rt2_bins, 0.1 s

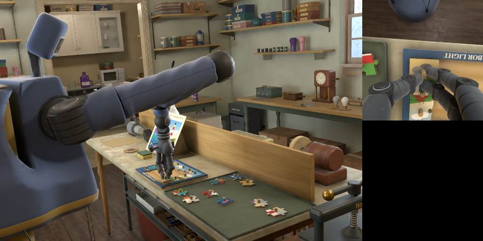R 605 22 56, 0 1 -100, 17 99 1, 0, tips 0 -11 176, 15 15 179, -15 8 177. Base. Camera -372 -1386 656, 60 78 -20, 78 -62 -8

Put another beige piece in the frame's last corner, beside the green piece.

0 128 128 128 128 128 128 255 128 128 128 128 128 128 128 128 128 128 128 128
